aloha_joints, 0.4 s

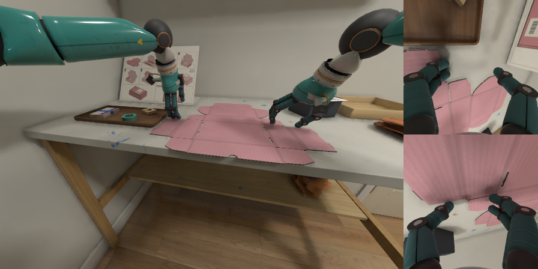R joints 86 58 -69 90 66 -57 -31, 642 -163 825, 45 19 -88, -2 98 20, 64, tips 0 -41 145, 12 41 146, -12 41 146. L joints 77 48 -46 79 -128 77 43, 680 215 836, 44 0 -90, 90 1 44, 81, tips 0 52 145, 12 -47 146, -12 -47 146. Torso joints 426. Base. Head 12 28. Camera 191 19 988, 86 18 -47, 21 -98 0
[1.347, 0.830, -0.806, 1.381, -2.239, 1.343, 0.749, 0.65, 0.000, 0.052, 0.145, 0.012, -0.047, 0.146, -0.012, -0.047, 0.146, 1.495, 1.005, -1.208, 1.578, 1.145, -0.994, -0.543, 0.51, 0.000, -0.041, 0.145, 0.012, 0.041, 0.146, -0.012, 0.041, 0.146, 0.426, 0.000, 0.000, 0.000, 0.210, 0.487]

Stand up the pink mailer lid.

[1.232, 0.943, -0.788, 1.704, -2.255, 1.424, 0.906, 0.71, 0.000, 0.052, 0.145, 0.012, -0.055, 0.146, -0.012, -0.055, 0.146, 1.440, 1.137, -1.226, 1.897, 1.038, -1.034, -0.312, 0.53, 0.000, -0.043, 0.146, 0.012, 0.041, 0.146, -0.012, 0.041, 0.146, 0.425, 0.000, 0.000, 0.000, 0.211, 0.486]
